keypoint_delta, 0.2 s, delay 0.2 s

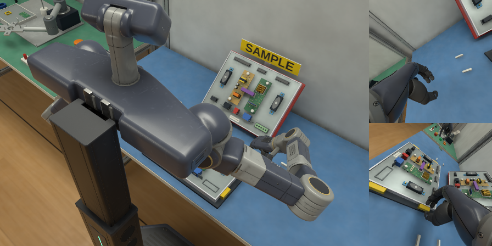R 292 1074 815, -1 100 1, -66 -1 76, 16, tips 15 32 124, 24 62 125, 6 63 125, -10 40 66, -22 39 60. L -206 1024 1199, 0 100 0, -45 0 -89, 30, tips 15 -25 125, 23 -69 125, 7 -69 126, -10 -40 66, -21 -39 59. Base. Camera 1978, 1 73 68, 100 -1 0

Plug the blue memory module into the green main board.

R547500496491500498513500502t500500500i500499500m500500500r500500500l500500500 L500500500498501496502501504t500500500i500500500m500500500r500500500l500500500 B500500500
